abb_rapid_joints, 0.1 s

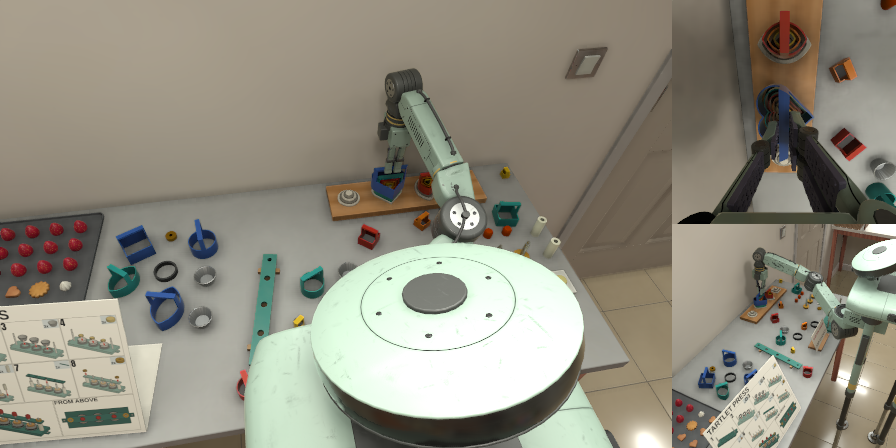R joints 47 104 -78 56 96 -107 -78, 831 -196 137, 0 0 -100, -100 1 0, 12. Torso joints 619. Base. Camera -55 132 969, 64 -13 -76, -18 -98 1
MoveAbsJ [46.9,104.0,-78.2,56.0,95.7,-107.5,-78.0], vmax, fine, tool0;
g_MoveTo 11.8;
Set_torso [618.6];
Set_base [0.0,0.0,0.0];

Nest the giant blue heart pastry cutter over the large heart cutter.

MoveAbsJ [47.7,103.3,-79.6,57.8,96.3,-105.7,-77.3], vmax, fine, tool0;
g_MoveTo 9.9;
Set_base [-0.2,-0.1,0.0];
